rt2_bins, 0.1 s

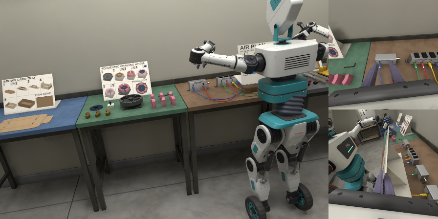R 388 -305 306, -8 85 -52, 91 -16 -39, 3. L 578 329 234, 71 0 -71, 0 -100 0, 40. Base. Camera -1258 1082 733, 90 -20 -39, -26 -96 -10

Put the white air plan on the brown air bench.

0 135 127 117 129 128 129 253 128 128 128 128 128 128 176 128 128 128
